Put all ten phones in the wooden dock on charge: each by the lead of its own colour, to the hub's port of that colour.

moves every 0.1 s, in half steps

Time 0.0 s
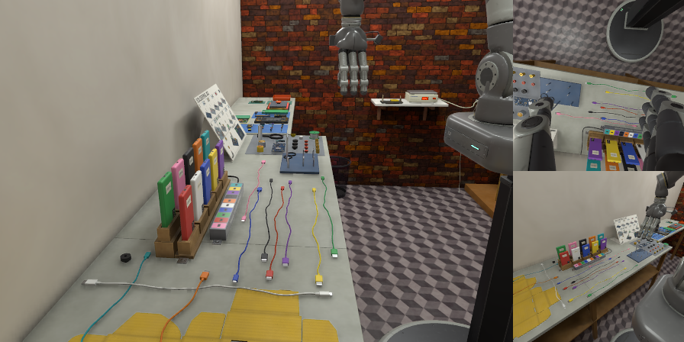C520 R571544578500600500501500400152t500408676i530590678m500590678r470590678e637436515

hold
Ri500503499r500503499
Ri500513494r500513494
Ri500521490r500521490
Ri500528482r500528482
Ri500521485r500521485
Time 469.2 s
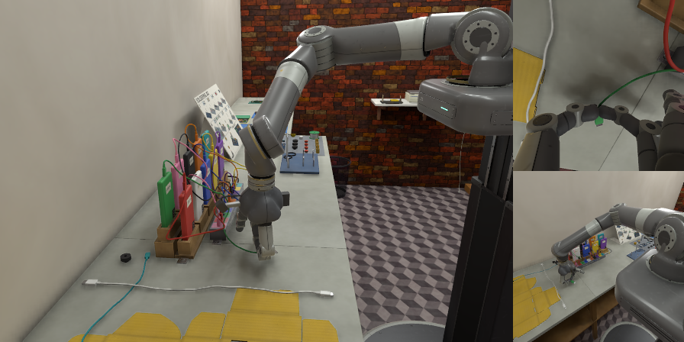C520 R498624455498600507479493597000t500490659i530616664m500510662r470614665e539514530

Rt500512492i500506495m500490494r500511491
Rm500488494
Ri500505496r500506495
Ri500505496
hold
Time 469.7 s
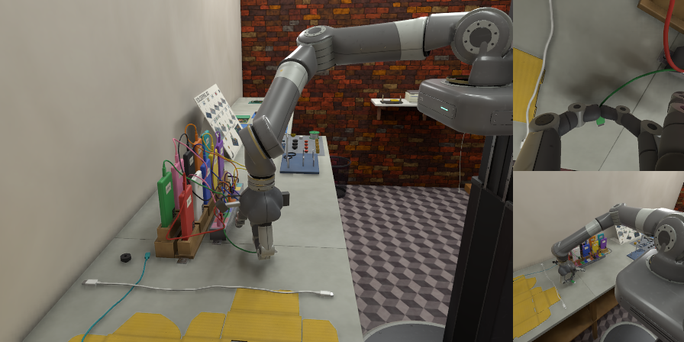C520 R498624455498600507479493597000t500491658i530622660m500511662r470626656e539514530

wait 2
R503492501
R508484503e504492509
R518474507e508484518
R532468513499500503500e515478530
R536466517496506511500
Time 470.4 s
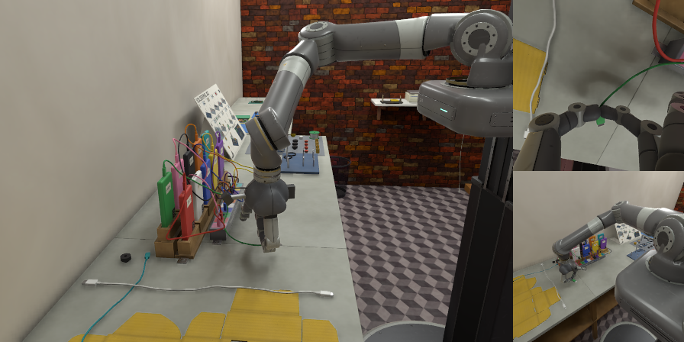C520 R502619457497600507479493597000t500491658i530622660m500511662r470626656e541510534

R532470519495510519500
R521478519494516531500
R505482515490522543500
R494484516491526550500
R488486518493526553500
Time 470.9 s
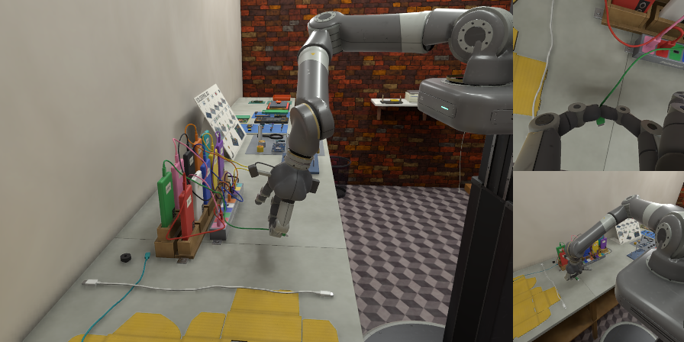C520 R505613462465594503498496600000t500491658i530622660m500511662r470626656e549505546

R485486522494528557500e524566526
R486486523496528556500e523592518
R486484534500528556500e515584504
R484482544502528556500e517582499
R486480558504528555500
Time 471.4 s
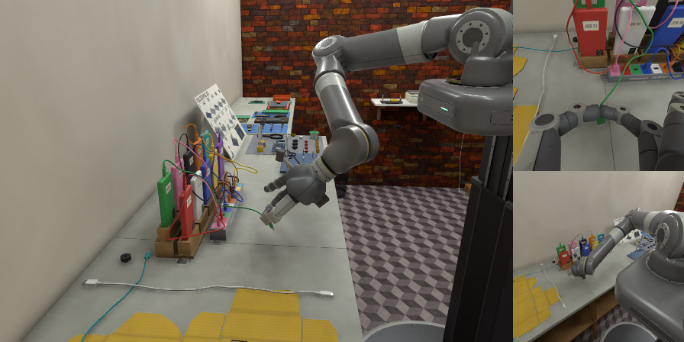C520 R500607470425565515524505597000t500492658i530622660m500511662r470626656e554523550

R487480575505526552500
R486480589503520547500
R480482596502516540500
R463492590502512530500
R443504575502508519500
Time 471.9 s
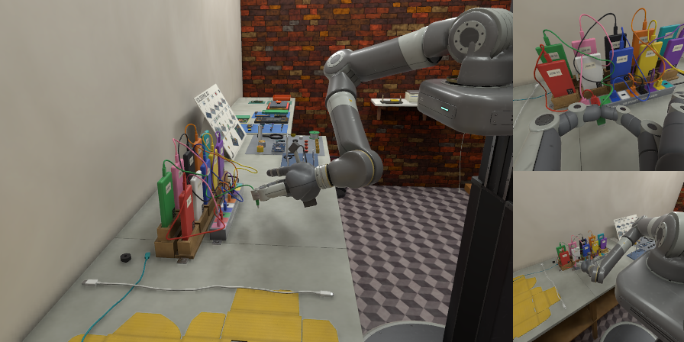C520 R494602493410532530536517592000t500492658i530622660m500511662r470626656e564531558

R425516554502506510500e479470492
R421526534502502504500
R432524519
R448520510
R465514504
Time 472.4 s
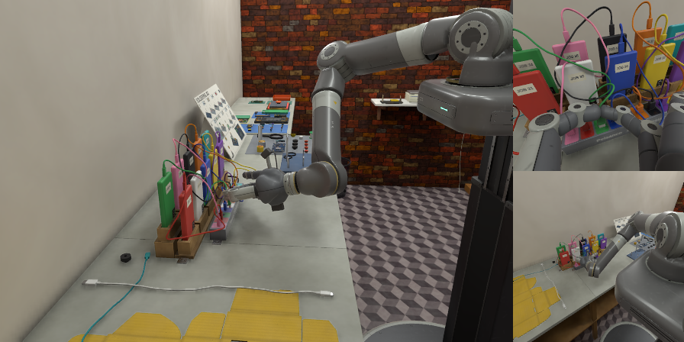C520 R475607502409526532537518591000t500492658i530622660m500511662r470626656e558525553

R481508502
R492504501
hold
hold
hold
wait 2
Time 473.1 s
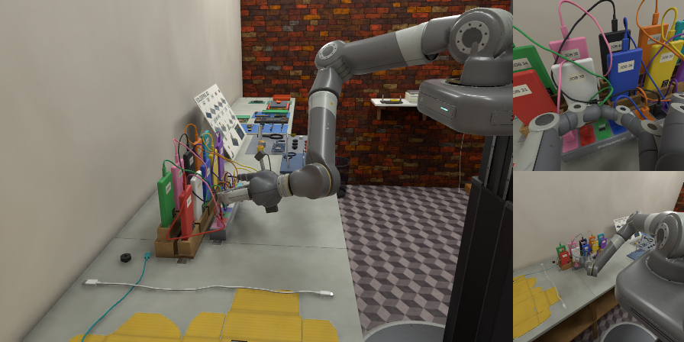C520 R473608503409527532537517591000t500492658i530622660m500511662r470626656e557525552

hold
hold
hold
hold
hold
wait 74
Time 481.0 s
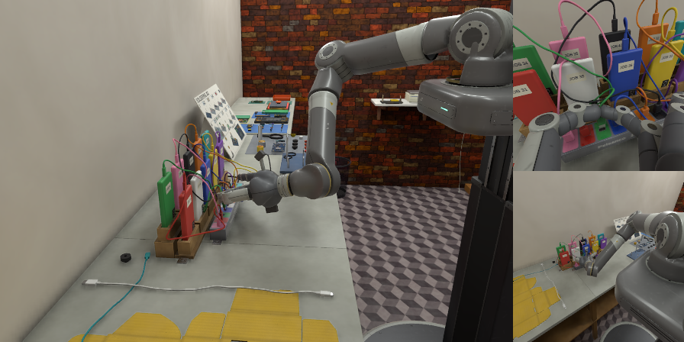C520 R473608503409527532537517591000t500492658i530622660m500511662r470626656e557525552

hold
hold
hold
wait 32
R502502499502500504500
R502508499501500508500
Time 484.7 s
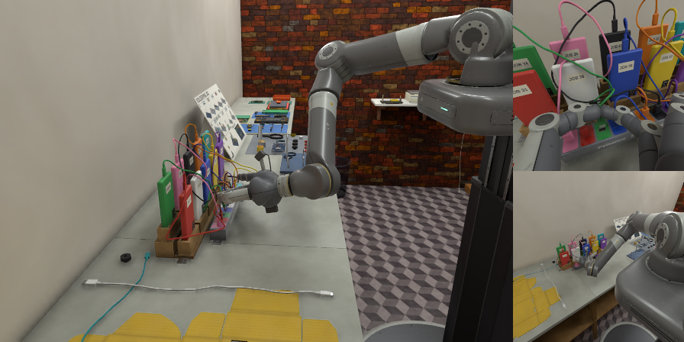C520 R473608503409526532537517591000t500492658i530622660m500511662r470626656e557526552

R502512499502502510500
R502512499502502510500
R501510497501500508500
R502510499503500507500
R498510501
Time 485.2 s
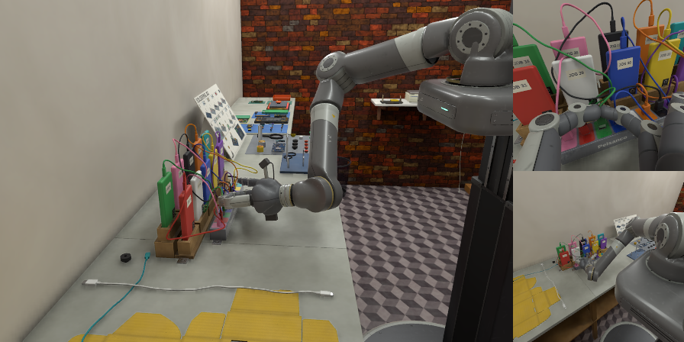C520 R473611503407518533536519591000t500492658i530622660m500511662r470626656e558533550

R496510500
R496508500
R500510500
R504512500
R504514500
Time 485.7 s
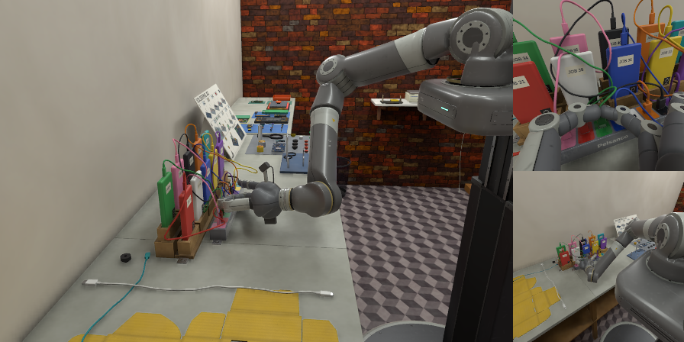C520 R473613502407517533536519591000t500492658i530622660m500511662r470626656e558535549

R503516501
R503520501499500498500i500505496
R503522501
R502524499i500504496
R502528499i500502498
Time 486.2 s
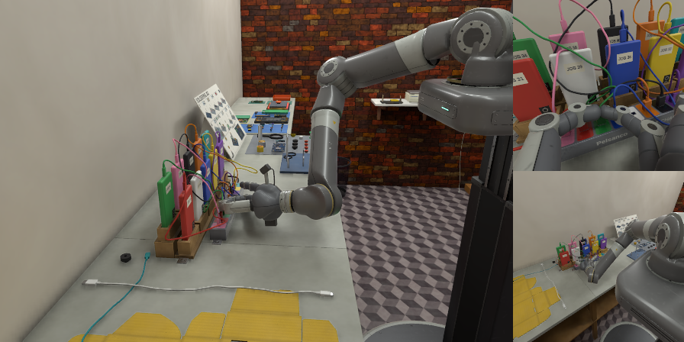C520 R473614503407516533536519591000t500492658i530626656m500511662r470626656e558536549

R498502501500500500500
R500498500499500498500
hold
hold
R500500500
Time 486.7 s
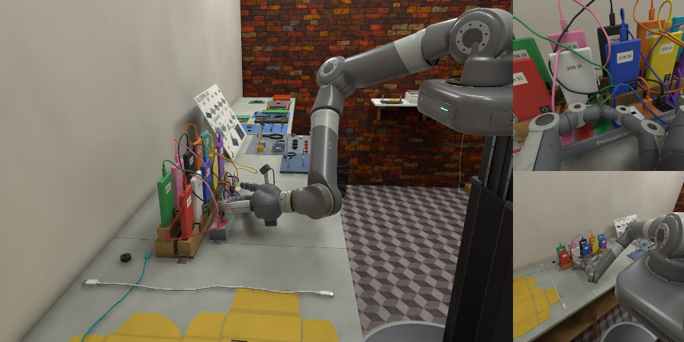C520 R473615503407517533536519591000t500492658i530626655m500511662r470626656e558536549

hold
Rt500507495i500498502m500492496r500499501
R502500499t500488501m500505498
Rt500485500m500507497
Rt500484500m500508497
Rt500487499m500505499
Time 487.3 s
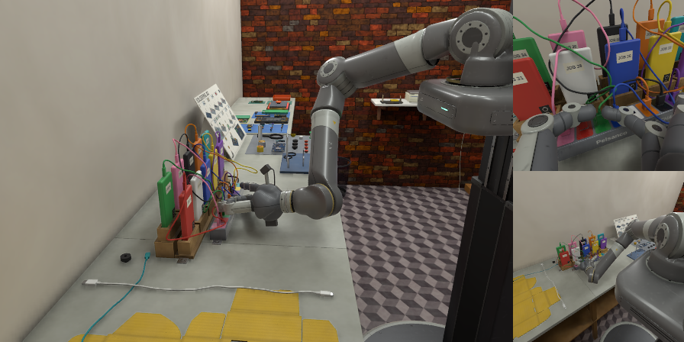C520 R473615503407517533536519591011t500482658i530624657m500516659r470625657e558536549

Rm500501501
hold
R500498500
Rt500499501
R506496498t500501502m500499500
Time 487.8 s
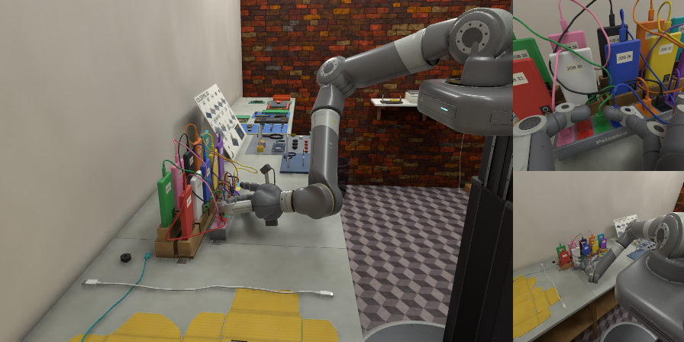C520 R473614503407517533536519591019t500475656i530624657m500517660r470625657e558536550

R515494494t500502502
R530488489t500503502
R548482486t500505501
R566474487t500504500
R581464487502500499500e539512531
